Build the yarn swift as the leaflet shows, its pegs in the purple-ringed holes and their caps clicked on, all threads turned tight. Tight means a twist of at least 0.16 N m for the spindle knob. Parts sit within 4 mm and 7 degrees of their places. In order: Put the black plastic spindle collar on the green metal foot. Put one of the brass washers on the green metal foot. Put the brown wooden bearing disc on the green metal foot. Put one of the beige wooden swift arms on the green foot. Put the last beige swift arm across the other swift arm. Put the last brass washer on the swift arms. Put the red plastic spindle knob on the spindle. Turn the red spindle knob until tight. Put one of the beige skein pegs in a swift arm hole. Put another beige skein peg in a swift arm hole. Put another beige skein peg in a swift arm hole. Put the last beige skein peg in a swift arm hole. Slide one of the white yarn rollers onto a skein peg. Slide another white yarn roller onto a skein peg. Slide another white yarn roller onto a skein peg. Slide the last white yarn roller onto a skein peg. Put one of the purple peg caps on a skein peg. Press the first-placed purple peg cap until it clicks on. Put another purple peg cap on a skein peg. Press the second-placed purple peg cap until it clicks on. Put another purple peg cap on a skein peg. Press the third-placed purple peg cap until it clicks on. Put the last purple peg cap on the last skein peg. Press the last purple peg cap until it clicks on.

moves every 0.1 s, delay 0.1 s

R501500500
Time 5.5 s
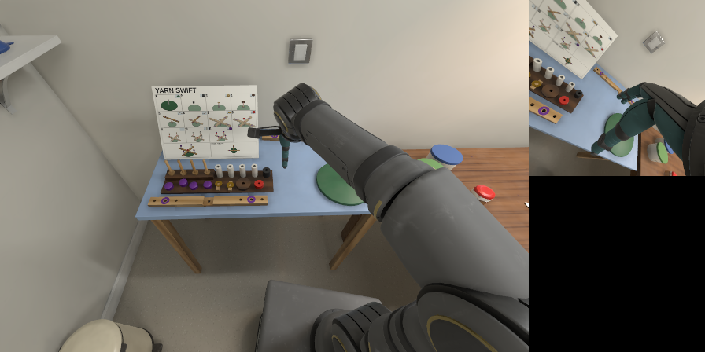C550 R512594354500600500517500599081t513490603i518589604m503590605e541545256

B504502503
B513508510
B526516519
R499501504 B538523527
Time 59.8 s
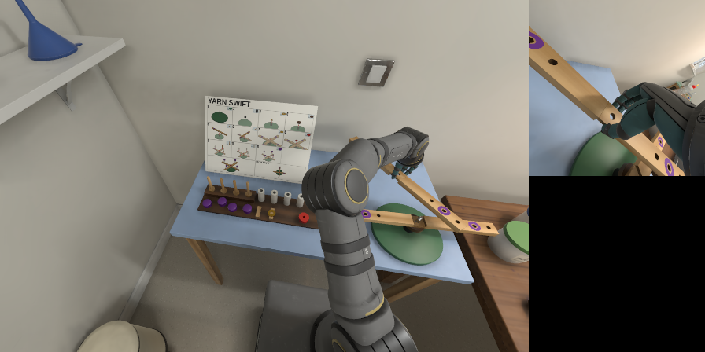C550 R614630363500600501591500541031t513517605i518561605m503561605e530568302

R508487462499524500500
R508487460499523500500
R509486458500523500500
R509486456500522500500
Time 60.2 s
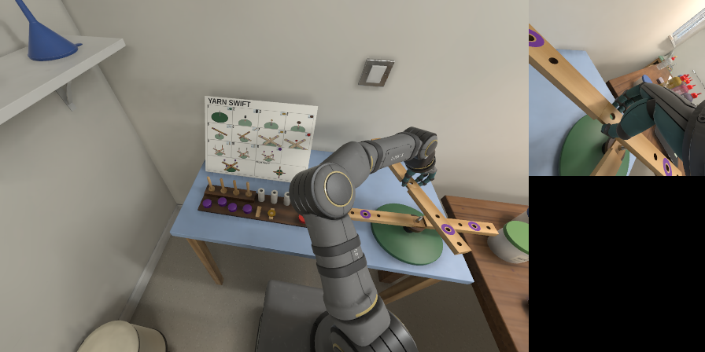C550 R616625350500600500599500513031t513517605i518561605m503561605e525570301

R509487457500520500500
R508490460499516500500
R507494468499511500500
R505498477499506500500
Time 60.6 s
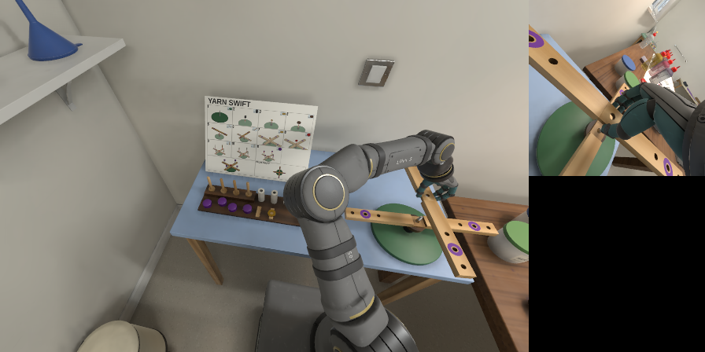C550 R619621335500600501599500489031t513517605i518561605m503561605e523570300

R503502486
R502503493e498503501
R501503497
hold
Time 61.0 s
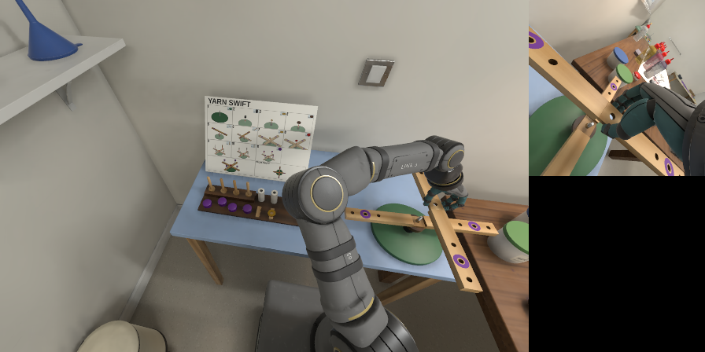C550 R620621329500600500599500484031t513517605i518561605m503561605e522570300

hold
hold
hold
hold
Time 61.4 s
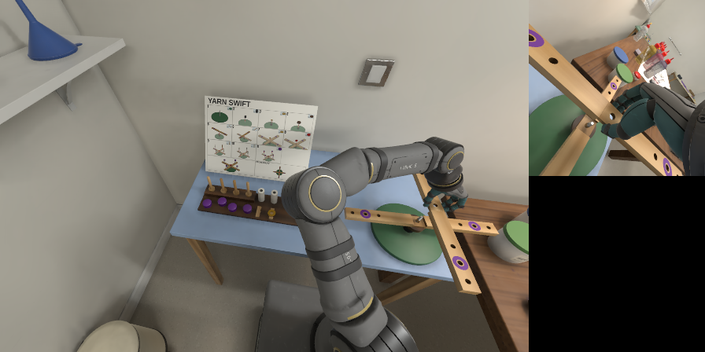C550 R620622328500600500599500484031t513517605i518561605m503561605e522570300

hold
R501508500501498499500
R501518501502497498500
R500527501502497498500
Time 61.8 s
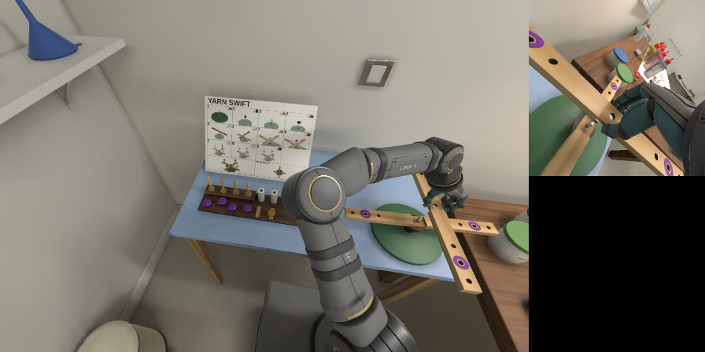C550 R620623328500600500599500485031t513517605i518561605m503561605e521570300

R500530501
R500531500
R501531500
R501527500
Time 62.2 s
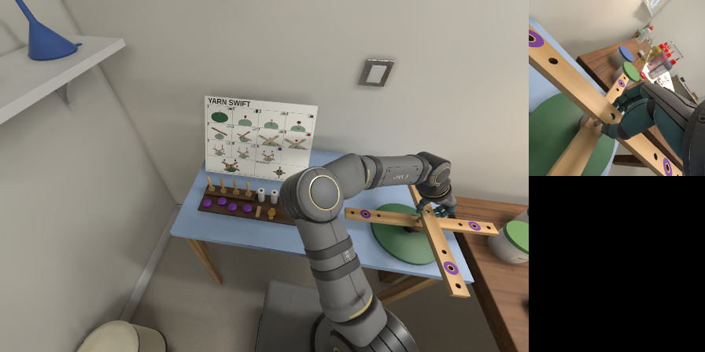C550 R620634329502600502599499487031t513517605i518561605m503561605e521572301

R500520500
R500511500
hold
hold
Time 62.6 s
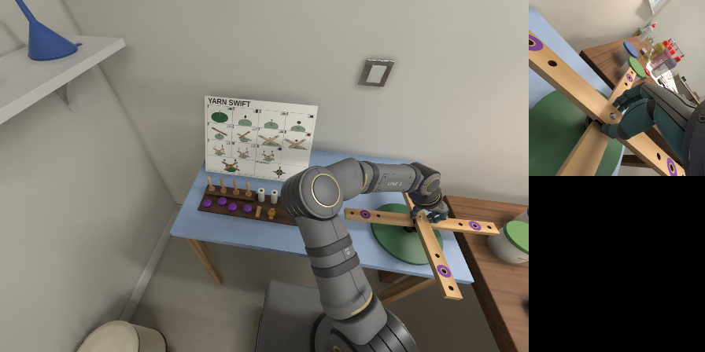C550 R620640329502600502599499487031t513517605i518561605m503561605e522574302

hold
Rt501513497i500492498m500496499
Rt500504500i500497500m500499500
Rt500499500i500501500m500501500
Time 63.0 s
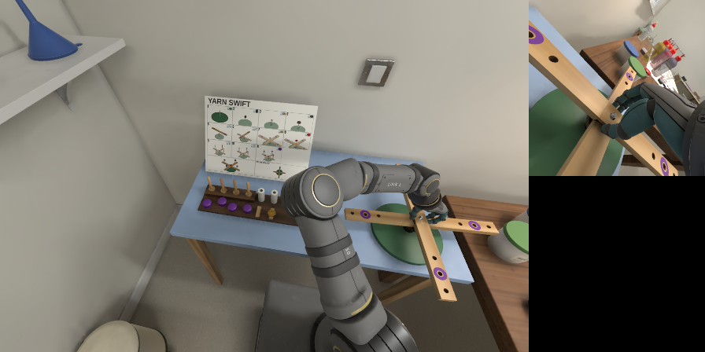C550 R620640329502600502599499487031t512517605i518561605m503561605e522574302

Rt500499500i500501500
R500501500t500498500i500502500m500502500
Rt500498500i500502500m500502500
Rt500495500i500505500m500504500
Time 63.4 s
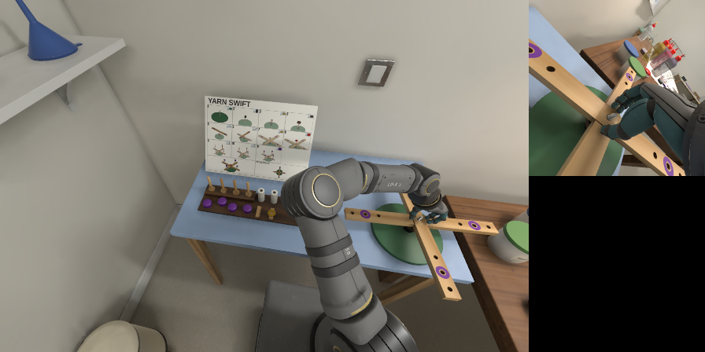C550 R620640329502600502599498487035t512515605i518563605m503563605e522574302

hold
Rt500495500m500503500
Rt500496500
hold
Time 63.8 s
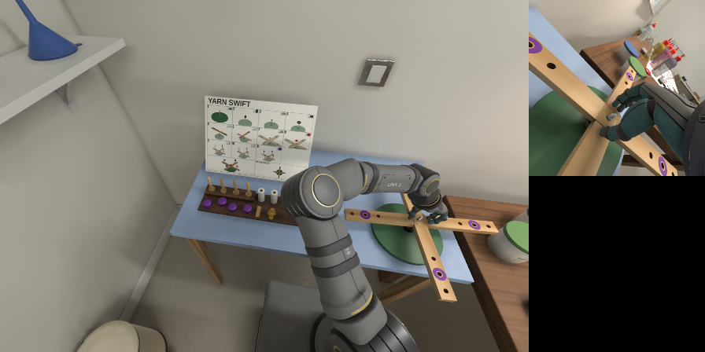C550 R620640329502600502599499487041t512513605i518567605m503566605e522574302

R501499500
R501496501
R501488501t501498500
R498479502500499500500t501500500
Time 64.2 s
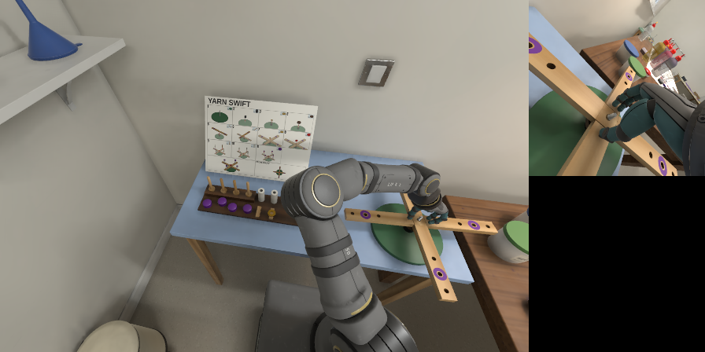C550 R620640329502600502599499487044t512510605i518567605m503567605e522573302

R489475507500493500500t500502500
R478476513500487500500
R469485518500481500500
R464494520499478500500
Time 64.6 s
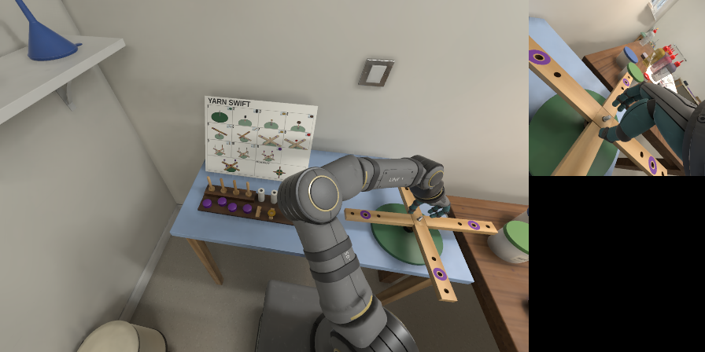C549 R616633334502600502600498495043t513511605i518567605m503567605e517570300

R463501519499477500500e484486475
R464503518500477500500e488485475
R467503516500477500500
R468503515500476500500
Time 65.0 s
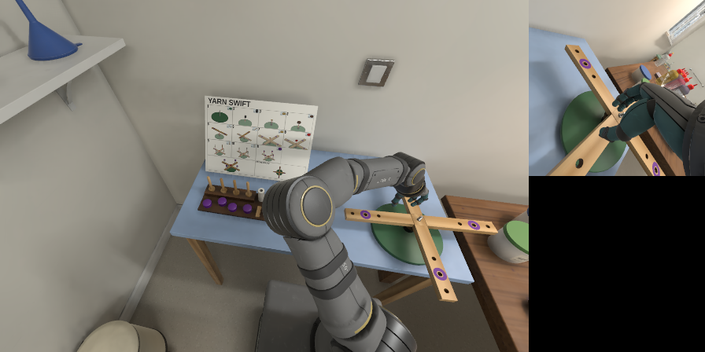C550 R603632338502600502597498524043t513512605i518567605m503567605e513563288

R470503513500476500500
R470504512500476500500
R471503511500476500500
R472503510500476500500
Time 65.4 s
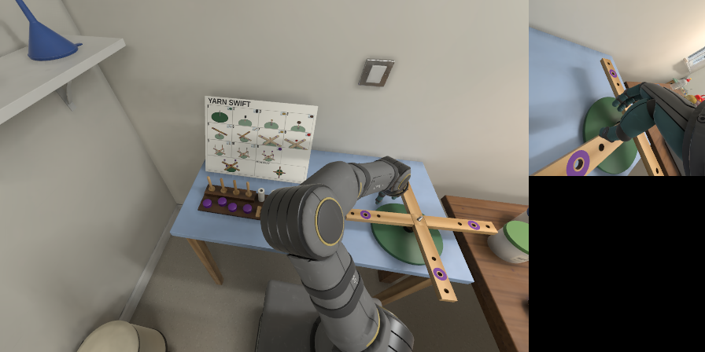C550 R592633343502600502586498550043t513512605i518567605m503567605e516556278

R473503509500477500500
R473503509500477501500
R473503508499477501500
R473502507499476500500
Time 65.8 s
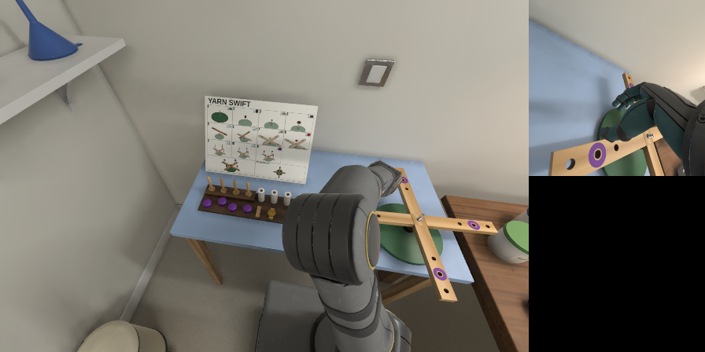C550 R584634345501600502572498570043t513512605i518567605m503567605e521550272

R474502507500476500500
R473503506500476500500
R474503506500476501500
R474503505500476500500
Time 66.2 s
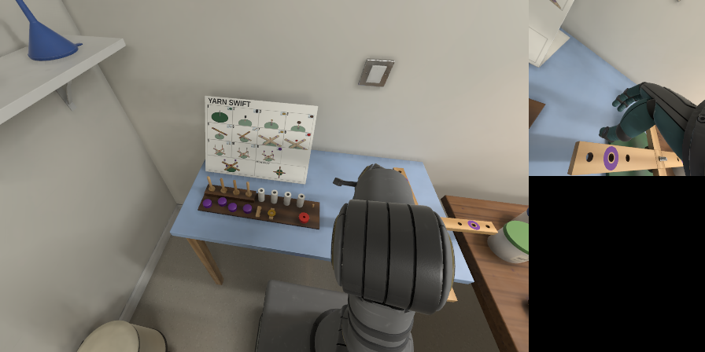C550 R574635348501600502549498587043t513512605i518567605m503567605e532545266

R474503505500477500500
R473502504500477500500
R473502504500477500500
R474501503500476501500
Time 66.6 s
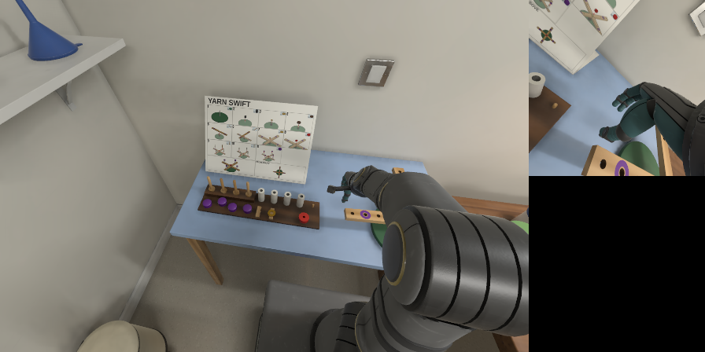C549 R565638352501600502524498597043t513512605i518567605m503567605e541544266

R474502503500476501500
R473502502500476501500
R472502502500476500500
R472502501500476500500
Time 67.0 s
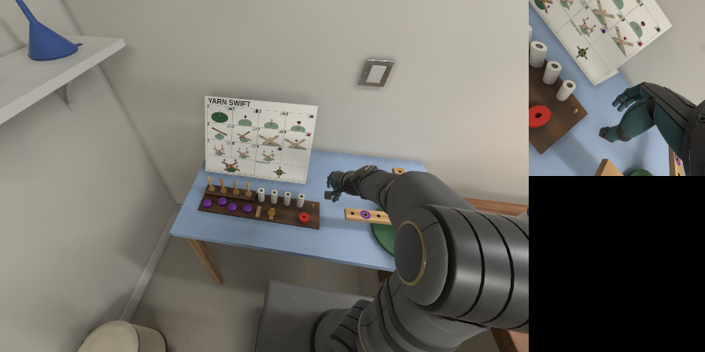C550 R554637350500600501491499600043t513512605i518567605m503567605e544543264

R472502501500476500500
R472502500500476500500
R471503500499476500500
R470503499499476500500
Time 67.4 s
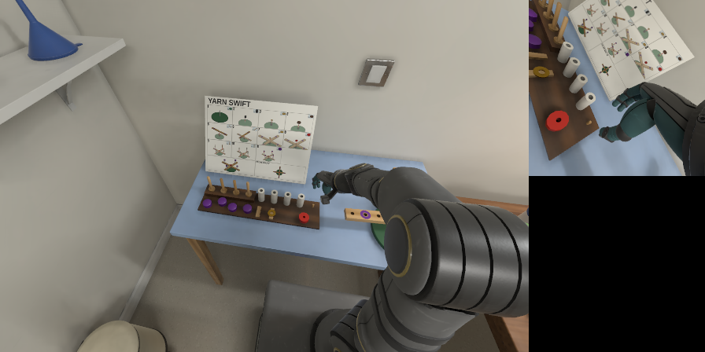C550 R544638350500600501463499593043t513512605i518567605m503567605e542543267

R470503499500476500500
R470503498500476500500
R469503497500476500500
R468505496499477500500e487505511
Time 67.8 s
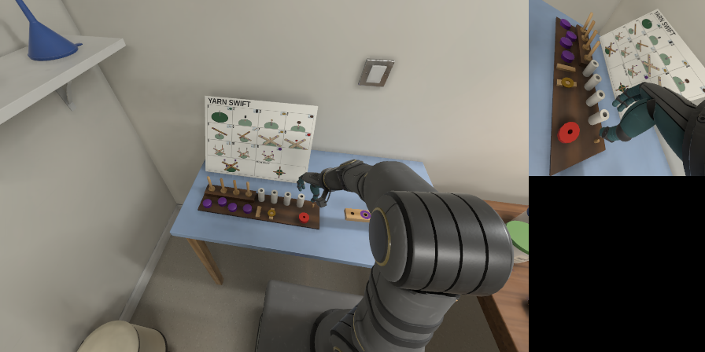C550 R534639350500600501438499579043t513512605i518567605m503567605e539545270

R466506495500477500500e486506512
R464508494500477501500
R462511493500476501500
R462515492499476500500
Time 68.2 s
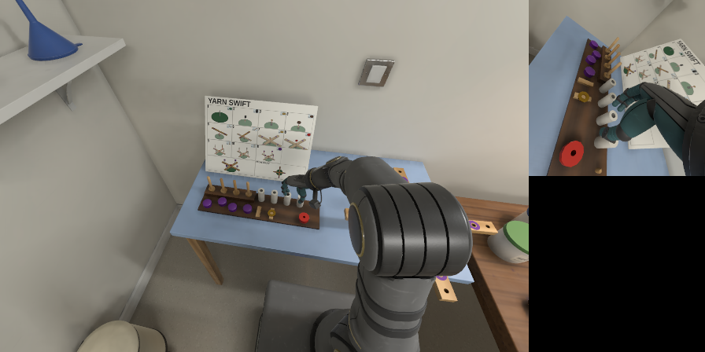C550 R521641348500600501419500559043t513512605i518567605m503567605e535547274

R465519492499479500500
R470523493500482500500
R480523495500488501500
R489521497
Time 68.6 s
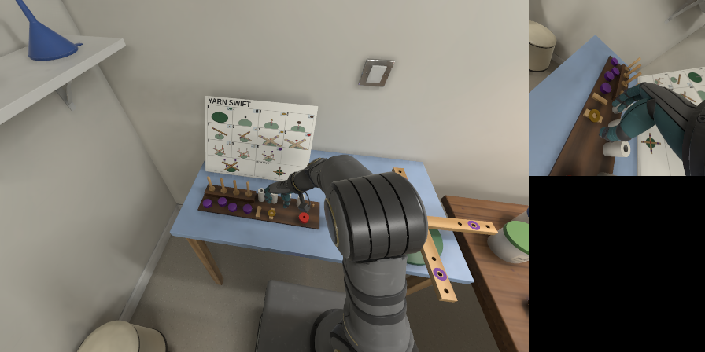C550 R510648345500600500407500537043t513512605i518567605m503567605e530550280

R497515499
R500510500500499500500
R501505500
hold
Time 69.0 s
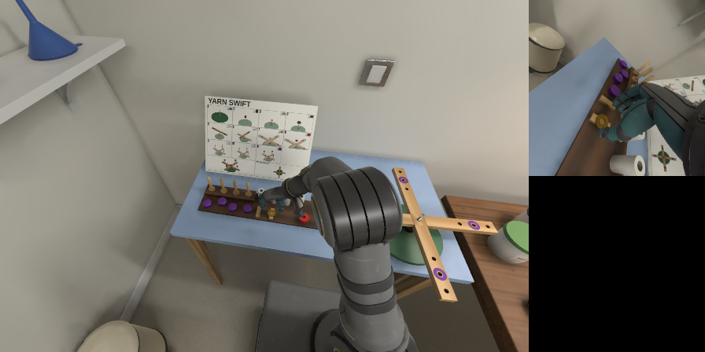C550 R508653345500600500406500533043t513512605i518567605m503567605e528552283

hold
R501500500
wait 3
R501508500i500499500m500499500
R502515500t500505500i500497500
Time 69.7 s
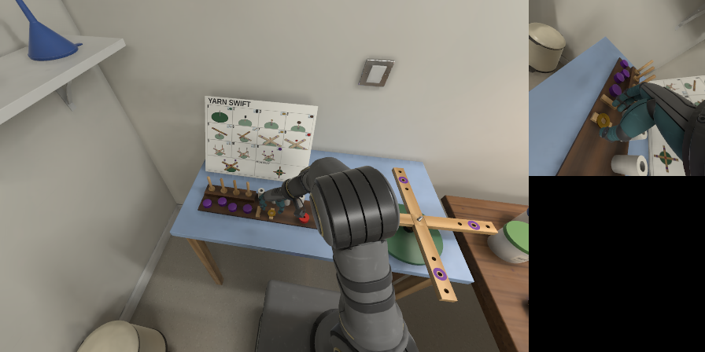C550 R508654345500600500406500533043t513512605i518567605m503567605e528553283

R502519500t500502500i500498500m500498500
R502516500t500503500i500498500m500499500
R501510500t501509498i499494499m500496499
Rt500501500i500499500m500499500
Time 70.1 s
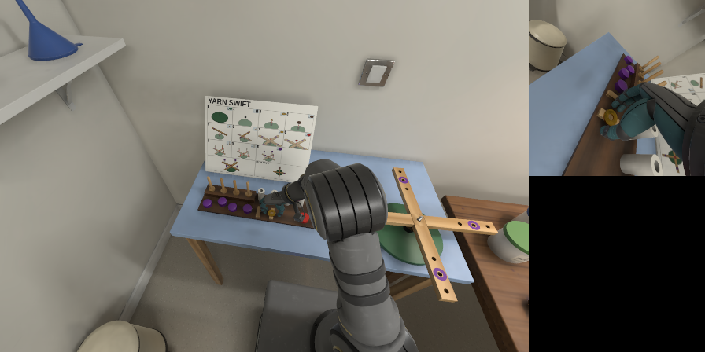C550 R508660344500600500406500533038t513515605i518564605m503565605e527555286

Rt500506499i500495499m500497500
Rt499497501i500502501m500500501
Ri500501500
Rt500501500i500499500m500498500
Rt500505500i500495500m500495500
Rm500495500
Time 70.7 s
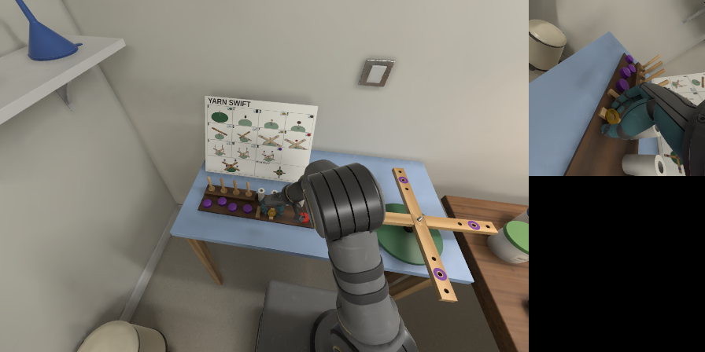C550 R508661345500600500406500533029t513519604i518560605m503561605e527555287

Rt500504500i500496500m500495500
Rt500504500i500495500m500495500
Rt500504500i500495500m500495500
Rt500501500i500499500m500499500
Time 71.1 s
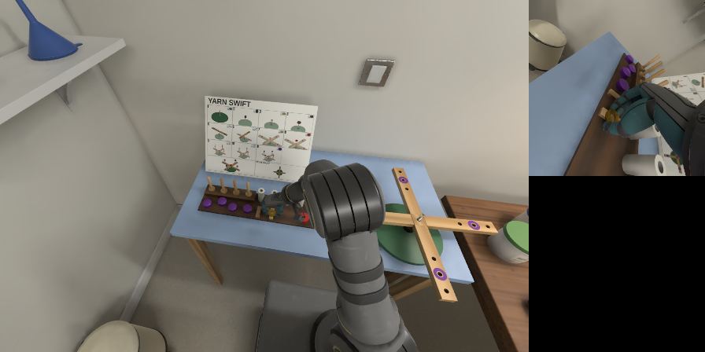C550 R508661345500600500406500533022t513522605i518556606m503557606e527555287

Rt500505498i500498499m500499499
hold
Rt500507498i500496499m500497499
R501497500t500506499
R502487500
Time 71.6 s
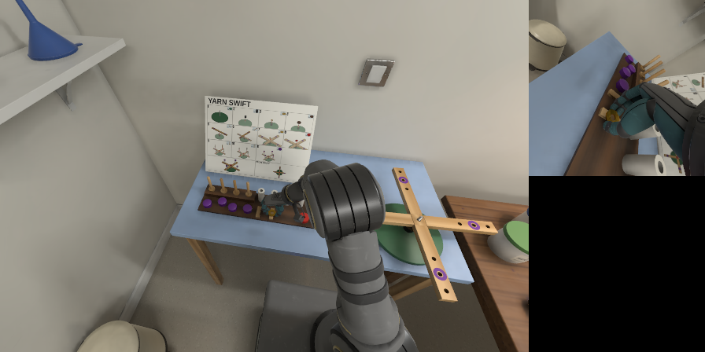C550 R508661345500600500406500533021t513523604i518556605m503557605e527555287

R505474501500501500500
R516461504500505500500e510484478
R529455507500508500500
R545458510500512500500
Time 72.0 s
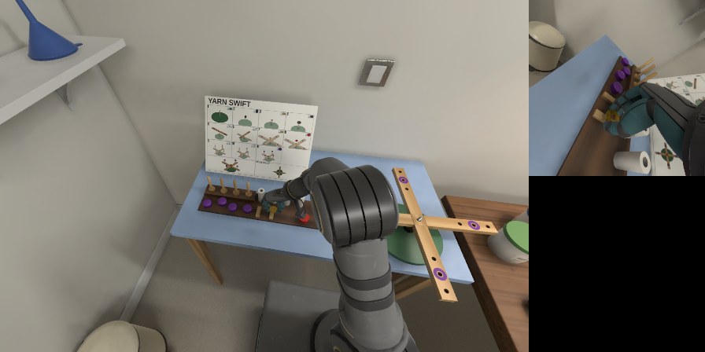C550 R510653345500600500406500535021t513523604i518555605m503556605e529552283

R556466511500515500500
R564477511500517500500
R568485509500519500500
R569490506500520500500
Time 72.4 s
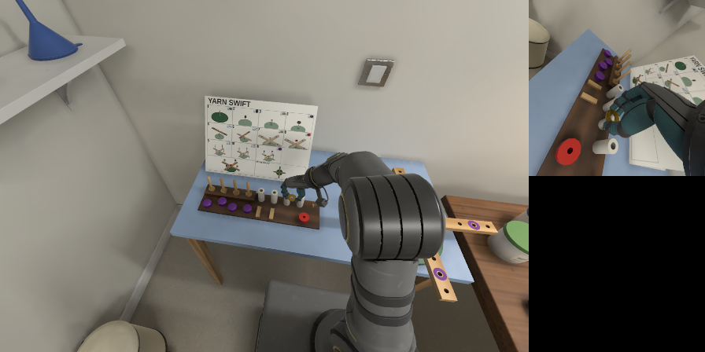C550 R530640349500600500414500552021t513523604i518555605m503556605e537547277

R570492503500521500500e511499502
R570492500500522500500e510500502
R570493497500523500500
R570493494500523500500
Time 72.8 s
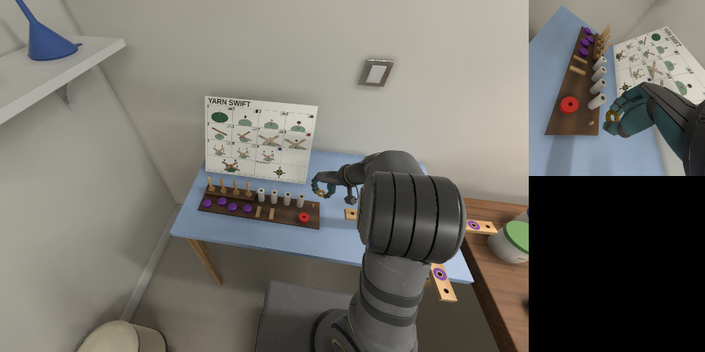C550 R554637350499600500430499572021t513523604i518555605m503556605e541547278

R569493491500523500500
R568493487499522499500
R568493484499522499500
R567493481500521499500e511503507
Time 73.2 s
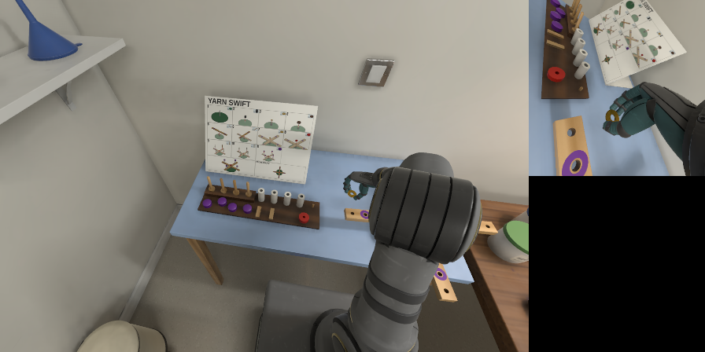C550 R575635347499600500449499586021t513523604i518555605m503556605e545547278

R566493479500520500500
R564493476500518500500
R562493473500516500500
R556494474500514499500
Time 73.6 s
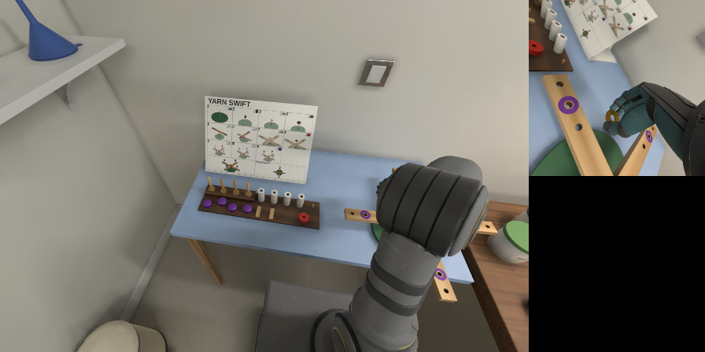C550 R600633339499600500474500597021t513523604i518555605m503556605e551549282

R548495476500511499500
R536496481
R527497485500504500500e511507508
R518498490
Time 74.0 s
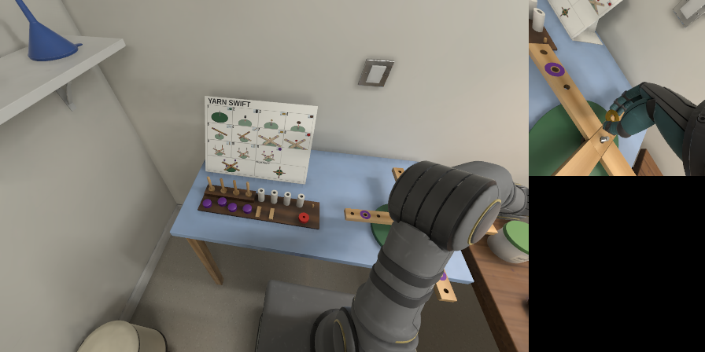C549 R616632333500600500487500599021t513523604i518555605m503556605e555553287

R512499493
R507499496
hold
hold
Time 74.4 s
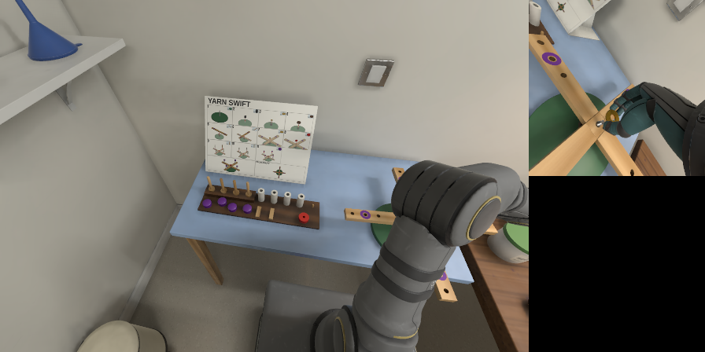C549 R620632331500600500488500599021t513523604i518555605m503556605e557554288

hold
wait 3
R500507500501500499500
R499514500
R499521500
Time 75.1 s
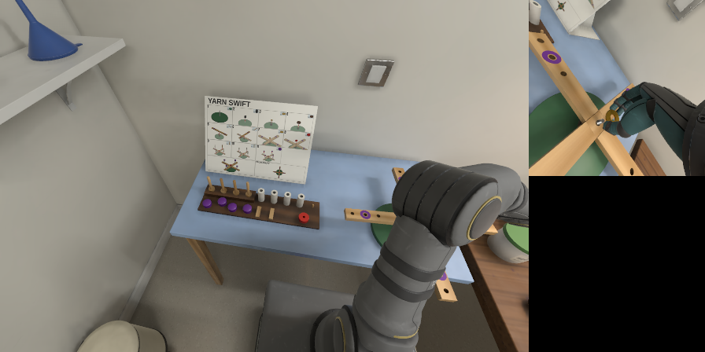C549 R620633331500600501488499599021t513523604i518555605m503556605e557554288

R499523500
R500520500
R500515500
hold
